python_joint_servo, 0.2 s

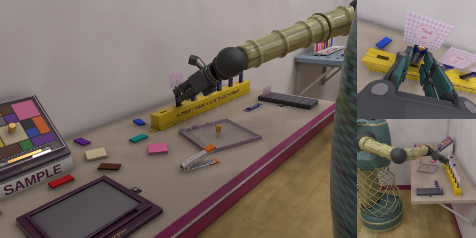R joints 93 28 76 117 -153 -63 88, 772 105 101, 78 32 -53, 39 -92 1, 26. Torso joints 563. Base. Camera -159 508 388, 87 -35 -35, -40 -92 -5
arm.servo_j([1.630, 0.494, 1.325, 2.043, -2.670, -1.107, 1.530])
arm.gripper.move(0.026)
torso.move(0.563)
base.move(0.000, 0.000, 0.000)

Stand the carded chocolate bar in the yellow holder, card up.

arm.servo_j([1.603, 0.491, 1.317, 2.036, -2.704, -1.103, 1.541])
arm.gripper.move(0.024)
torso.move(0.565)
